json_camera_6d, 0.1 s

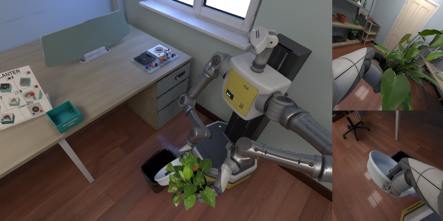R 130 355 1217, 22 96 16, -87 12 47, 0, tips 17 41 133, 25 56 136, 7 54 133, -11 53 131. L 115 290 744, -90 23 36, 7 -75 66, 71, tips 12 -8 134, 25 -99 137, 8 -92 135, -11 -47 60. Base. Camera 1681, 1 -66 -75
{"right": {"position": [0.130, 0.355, 1.217], "rotation": [-0.437, 0.242, -0.866, -0.873, 0.119, 0.474], "gripper": 0.000, "thumb": [0.017, 0.041, 0.133], "index": [0.025, 0.056, 0.136], "middle": [0.007, 0.054, 0.133], "ring": [-0.011, 0.053, 0.131]}, "left": {"position": [0.115, 0.290, 0.744], "rotation": [-0.424, -0.619, -0.661, 0.070, -0.750, 0.657], "gripper": 0.071, "thumb": [0.012, -0.008, 0.134], "index": [0.025, -0.099, 0.137], "middle": [0.008, -0.092, 0.135], "ring": [-0.011, -0.047, 0.060]}, "base": [0.000, 0.000, 0.000]}

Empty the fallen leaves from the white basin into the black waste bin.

{"right": {"position": [0.130, 0.354, 1.217], "rotation": [-0.435, 0.241, -0.867, -0.874, 0.116, 0.471], "gripper": 0.000, "thumb": [0.018, 0.077, 0.114], "index": [0.019, 0.030, 0.122], "middle": [0.006, 0.046, 0.129], "ring": [-0.011, 0.044, 0.127]}, "left": {"position": [0.115, 0.290, 0.743], "rotation": [-0.423, -0.619, -0.662, 0.070, -0.750, 0.658], "gripper": 0.056, "thumb": [0.006, -0.024, 0.132], "index": [0.025, -0.100, 0.137], "middle": [0.008, -0.079, 0.133], "ring": [-0.011, -0.047, 0.060]}, "base": [0.000, 0.000, 0.000]}
